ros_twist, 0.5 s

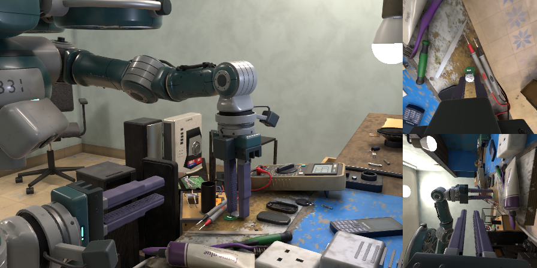R 448 -32 107, 14 99 0, -5 1 -100, 14. L 486 165 17, 4 1 -100, -94 35 -4, 19. Camera 731 -412 290, -47 85 -22, 88 48 0

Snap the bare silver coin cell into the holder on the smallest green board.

right_twist: {linear: {x: 0.000, y: 0.000, z: 0.000}, angular: {x: 0.00, y: 0.00, z: 0.00}}
right_gripper: {position: 0.014}
left_twist: {linear: {x: 0.001, y: 0.002, z: -0.002}, angular: {x: 0.02, y: -0.01, z: -0.11}}
left_gripper: {position: 0.034}
